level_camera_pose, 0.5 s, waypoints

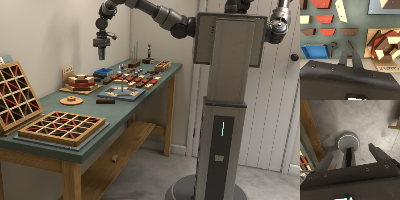R 578 202 2026, 0 100 0, 100 0 -9, 110. L -280 348 1896, 0 100 0, -51 0 -86, 15. Base. Camera 505, 1 30 95, 100 -5 0
R645550756500600500600500491110 L430587724500600500449500414015 B500500500

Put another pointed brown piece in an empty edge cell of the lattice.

R645551757 L419589753490599506449500414015
